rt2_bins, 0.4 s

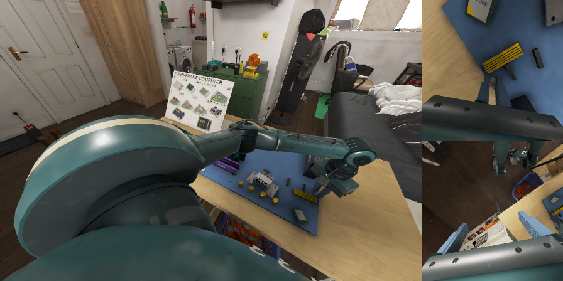R 329 -268 295, 1 1 -100, 0 100 1, 110. L 549 88 23, 1 0 -100, 29 96 0, 13. Base. Head 57 40. Camera 75 71 497, 42 64 -64, 84 -54 0

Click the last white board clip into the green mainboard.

0 128 128 128 128 128 128 0 124 138 152 128 128 128 255 128 128 128 128 128
